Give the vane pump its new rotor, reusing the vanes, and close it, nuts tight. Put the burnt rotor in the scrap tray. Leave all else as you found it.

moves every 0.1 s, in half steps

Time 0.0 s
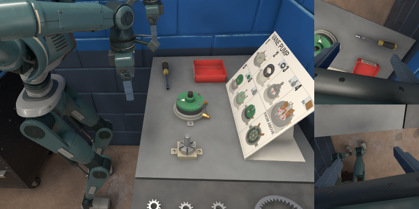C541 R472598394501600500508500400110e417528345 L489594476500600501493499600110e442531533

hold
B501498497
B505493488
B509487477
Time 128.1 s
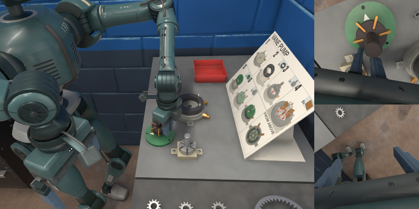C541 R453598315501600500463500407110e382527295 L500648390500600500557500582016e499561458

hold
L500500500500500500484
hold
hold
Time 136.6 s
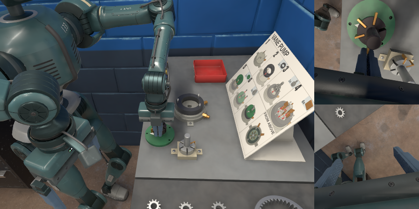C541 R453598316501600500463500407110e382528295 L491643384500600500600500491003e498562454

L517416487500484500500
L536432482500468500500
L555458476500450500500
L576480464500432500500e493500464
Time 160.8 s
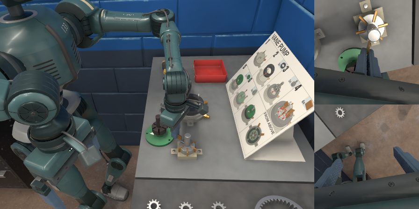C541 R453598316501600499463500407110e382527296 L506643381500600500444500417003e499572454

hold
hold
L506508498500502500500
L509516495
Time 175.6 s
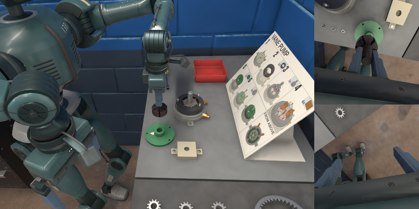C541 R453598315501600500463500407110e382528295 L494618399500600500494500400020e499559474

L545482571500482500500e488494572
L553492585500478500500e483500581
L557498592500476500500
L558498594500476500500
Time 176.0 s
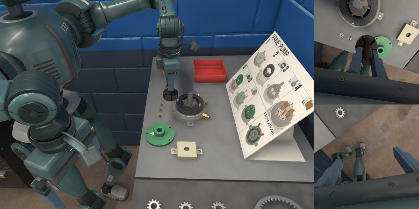C541 R453598316501600500463500407110e382528295 L505616417500600499510499400020e495559491

L558498594502478499500
L558496594502478499500
L558496594500476500500e466506564
L556498595500476500500e467504555
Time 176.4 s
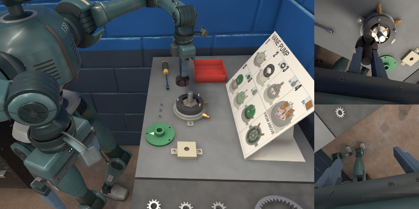C541 R453598315501600500463500407110e382528295 L518616438500600500527500404020e488561507

L555496593500476500500e469506548
L558496594500476500500e472508540
L558498594501476497500e476508532
L558498594502476499500e478508527
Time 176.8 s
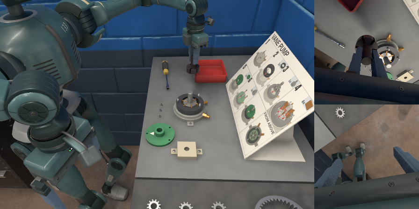C541 R453598316501600500463500407110e382528295 L530616459500600500544500410020e482563516

L558496594500478500500e483502519
L557498592500478500500
L556502590499476498500
L553514587501478497500
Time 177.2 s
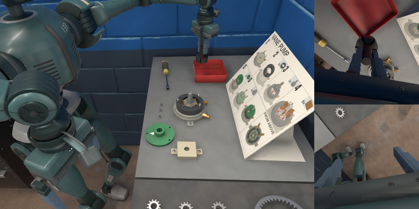C541 R453598316501600500463500407110e382528295 L543617480500600499560500420020e479564519

L547538575502480499500
L537556559500484500500
L525554538500490500500
L514538520
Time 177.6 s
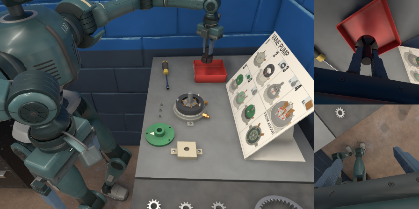C541 R453598316501600499463500407110e382528295 L551628494500600500569500428020e480568518

L506518504
hold
hold
hold
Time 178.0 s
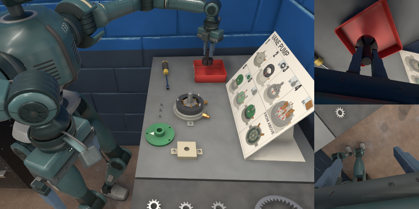C541 R453598316501600500463500407110e382528295 L552630495500600500569500428020e481569517

hold
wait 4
L497506499500498500500
L498518501
L496534501e498506501
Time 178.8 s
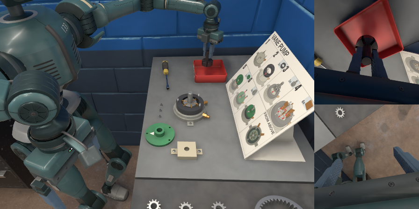C541 R453598316501600500463500407110e382528295 L551632494500600500570500428020e481570517

L494544502e500506500
L496536501
L498522501
L499512498
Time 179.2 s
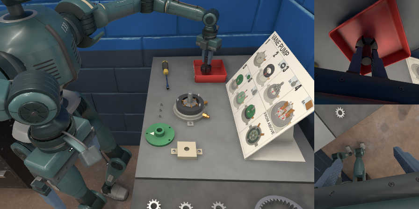C541 R453598316501600499463500407110e382527295 L551641495500600500569500428020e481571517

L499510498
L500508500
L498508501
hold
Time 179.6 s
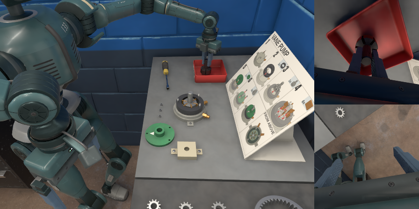C541 R453598316501600500463500407110e382527295 L551643495500600500569500428020e481572517

hold
L500504500
hold
L500506500500500500516
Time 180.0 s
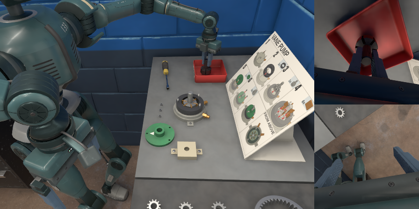C541 R453598315501600500463500407110e382527295 L551643495500600500569500428020e481572517

hold
hold
hold
L498496501
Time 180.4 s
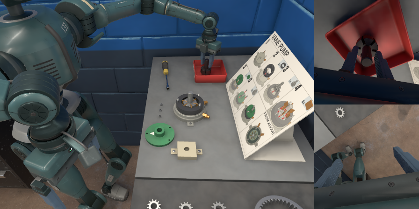C541 R453598315501600500463500407110e382527295 L551644495500600500569500428036e481572517

L498478501
L500458500
L499440496
L495434491
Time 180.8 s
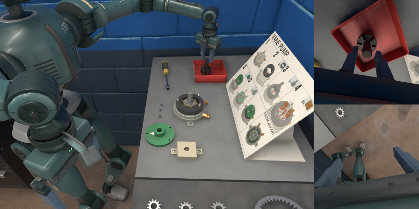C541 R453598316501600500463500407110e382527295 L550635494500600500570500428036e480570518

L485454476
L474482458500500500518
L463496435e495492504
L453500419e498488501
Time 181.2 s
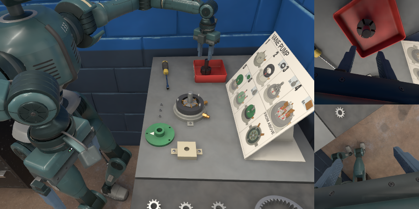C541 R453598316501600500463500407110e382528295 L545629485501600500569500428049e479568520

L445500409
L442500406
L442500406
L442500406
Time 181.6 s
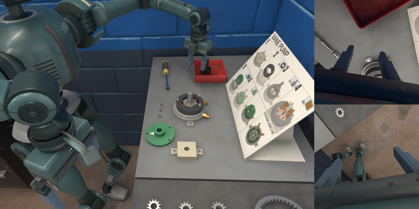C541 R453598316501600500463500407110e382528295 L533629465501600500569499428054e480567518

L442500406
L444500405e527492464
L444500405e532488454
L443500404
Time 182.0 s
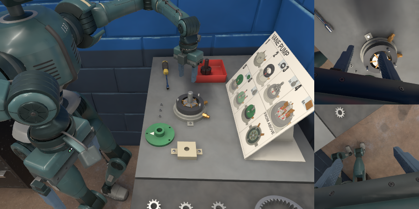C541 R453598316501600499463500407110e382528295 L521629444501600500570499428054e486566510

L442500406499500503500
L442502406
L444500405
L444502405e531492421
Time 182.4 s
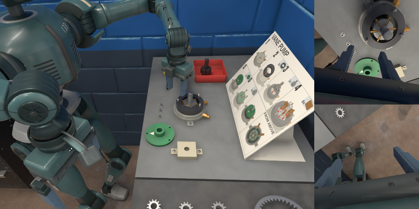C541 R453598316501600499463500407110e382528295 L508629423500600500570500428054e494565495

L444514405e528498413
L445532407e523508406
L451556418
L458570432
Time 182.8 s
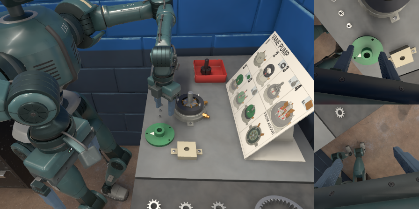C541 R453598315501600500463500407110e382528295 L496637402500600500570500428054e499567476

L471562451
L483544470
L493520486
L497506497
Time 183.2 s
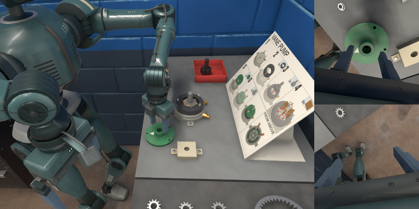C541 R453598315501600499463500407110e382528295 L492646395500600500569500428054e500573467

L500500500500500500500
hold
L500500500
L500508500
L500516500
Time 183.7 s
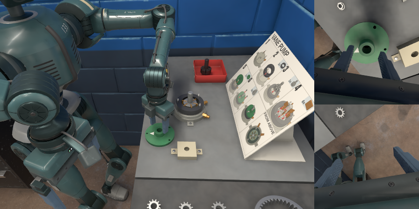C541 R453598315501600500463500407110e382528295 L492647395500600500569500428054e500573467

L500520500
L500520500
L500518500
L500516500
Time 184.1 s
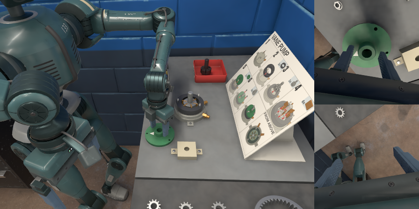C541 R453598315501600500463500407110e382528295 L492651395500600500569500428054e500576466

L500514500
L500514500
hold
hold
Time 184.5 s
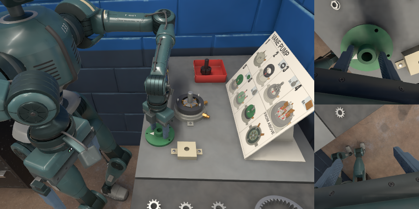C541 R453598315501600500463500407110e382528295 L492654395500600500569500428054e500577466

L500500500500500500460
L500500500500500500460
L500500500500500500460
L500500500500500500460
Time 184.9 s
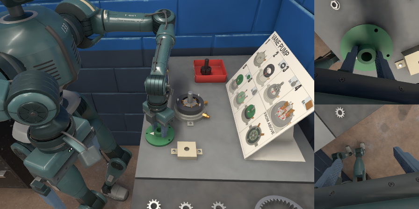C541 R453598315501600500463500407110e382528295 L492654395500600500569500428038e500577466

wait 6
L501502502
hold
hold
L507480506
L514456514
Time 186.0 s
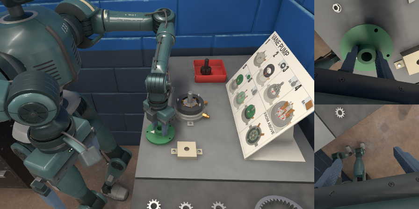C541 R453598315501600500463500407110e382528295 L493651396500600500569500428037e500577467

L529426528e501456538
L544406544e496442553
L560400559
L570408570
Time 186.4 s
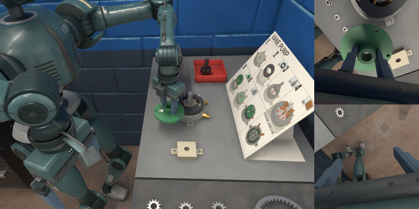C541 R453598315501600500463500407110e382528295 L504632407500600500569500428037e499566478

L577434576
L577464576
L569486566e486498548
L555498552e489498534
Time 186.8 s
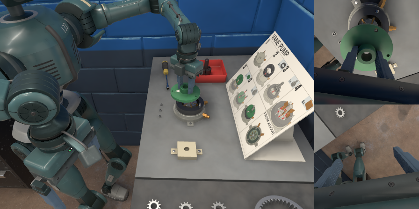C541 R453598316501600500463500407110e382528295 L519625422500600500569500428037e495564492

L537506537e492498520
L521508522
L510502511
hold
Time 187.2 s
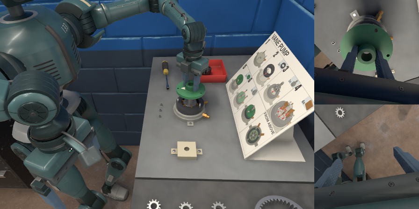C541 R453598315501600500463500407110e382528295 L523626427500600500569500428037e494564495

hold
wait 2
L501504497500498500500
L501508496
L499512498
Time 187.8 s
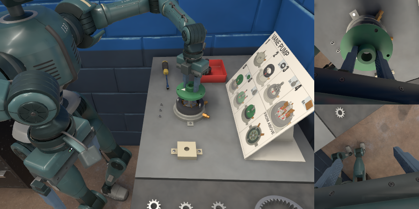C541 R453598315501600500463500407110e382528295 L523628426500600500570500429037e494564495

L500514500
L500512500
L499512498
L499518498
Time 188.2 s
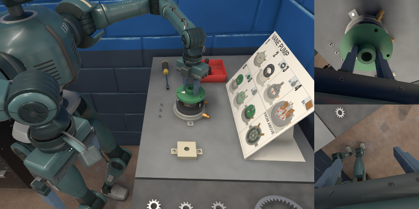C541 R453598315501600500463500407110e382528295 L523632426500600500570500429037e494566495

L500524500
L500520500
L500512500
L500508500
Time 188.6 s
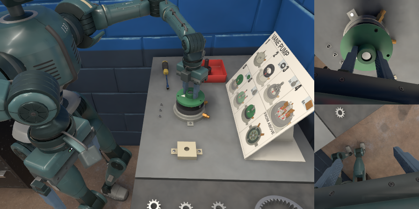C541 R453598316501600500463500407110e382528295 L523636426500600500570500429037e495568494

L500508500
L500508500
L500506500
hold
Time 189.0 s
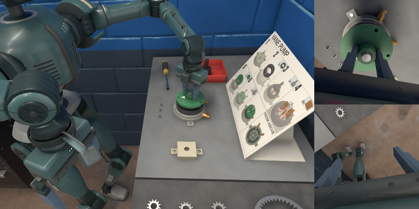C541 R453598316501600500463500407110e382528295 L523637426500600500570500429037e495569494

hold
L500498500
hold
L500500500
L500506500
L500512500
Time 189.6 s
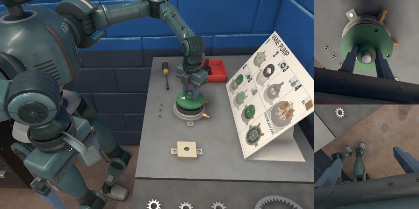C541 R453598315501600500463500407110e382528295 L523639426500600500570500429037e495569494

L500514500
L500514500
hold
hold
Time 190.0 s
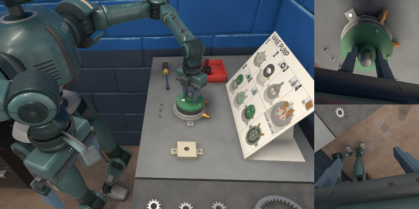C541 R453598315501600500463500407110e382528295 L523641426500600500570500429037e495570494

hold
L500502500
L500504500
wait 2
L500502500
L500502500500500500515
hold
L500500500
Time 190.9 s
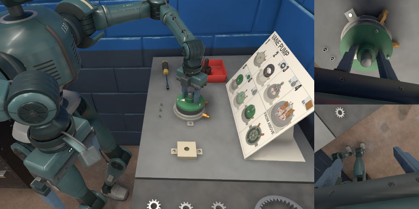C541 R453598315501600500463500407110e382528295 L523641426500600500570500429051e495570494

hold
L500496500
L500478500
L500460500
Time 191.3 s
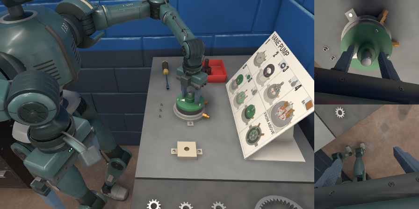C541 R453598315501600500463500407110e382528295 L523639426500600500570500429052e495570494

L500450500e496474508
L497450499e497472503
L486468497500490500500
L473490495500478500500
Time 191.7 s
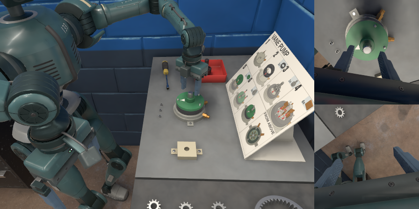C541 R453598315501600500463500407110e382528295 L522630426500600500572500431052e494565495

L452502490500462500500
L429514486501446502468
L413536483501432502500
L406560481500426500500
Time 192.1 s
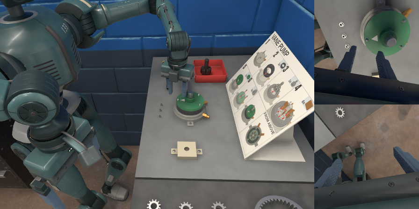C541 R453598315501600500463500407110e382528295 L508633423500600500593500464039e494566496

L417576483500434500500
Re499500498 L436580487499448503500e508532480
L459566492499468503500
L479544495500484500500
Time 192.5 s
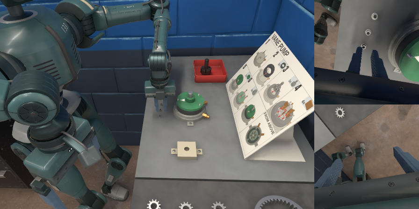C541 R453598315501600500463500407110e382528295 L493649420500600500600500502020e496573492

L491520499500494500500
L498506501
hold
hold
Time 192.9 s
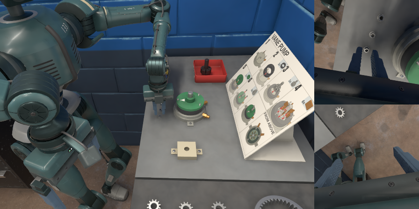C541 R453598316501600500463500407110e382528295 L492652420500600500600500505020e496575491

L500504500
L500510500
L500512500
L502512499500502500500
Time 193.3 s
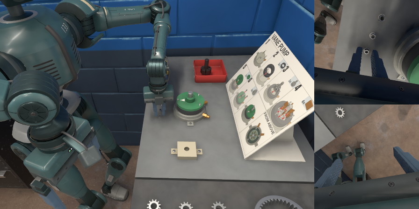C541 R453598315501600500463500407110e382528295 L492654420500600500600500504020e496576491

L501514497
L499514498
L500510500
hold
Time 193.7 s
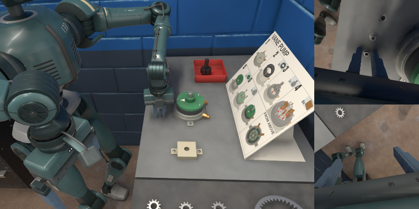C541 R453598315501600500463500407110e382528295 L492657420500600500600500504020e496577490

hold
L500498500500500500480
hold
hold
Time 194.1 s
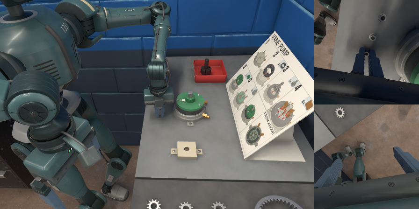C541 R453598315501600500463500407110e382528295 L492657420500600500600500504010e496577490

hold
hold
hold
L503480501500486500500
L505454502500470500500
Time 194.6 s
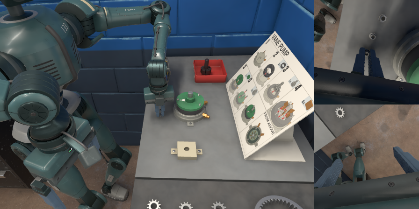C541 R453598315501600500463500407110e382528295 L493653420500600500599500511009e496576491

L510428505500448500500
Re502500499 L517414506501426502500e494460519
L521422510501408502500e494460517
L525442510501396502500e494474513
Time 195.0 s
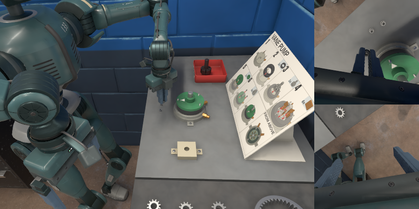C541 R453598315501600499463500407110e382528295 L496636422500600500575500566009e495569495

L525468510500390500500e494488513
L525490510500388500500e495496510
L524500508500388500500
L524500508498388501500
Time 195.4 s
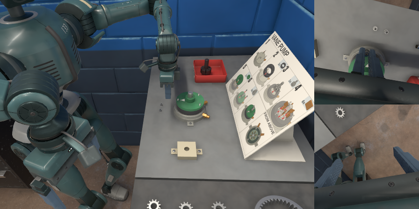C541 R453598315501600500463500407110e382528295 L502634424500600500500500600009e494567497

L525502510498388501500
L527500509501388502500e499498503
L525500510501388502500e499496503
L524500508500390500500e498496505
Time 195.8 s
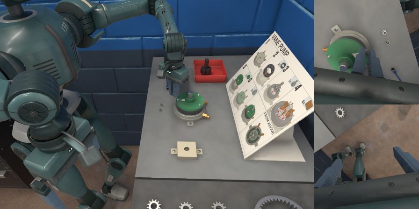C541 R453598315501600499463500407110e382528295 L507634426500600500424500565009e493568498

L522500507500402500500
L517500506500420500500
L513500506500444500500
L508500504500464500500
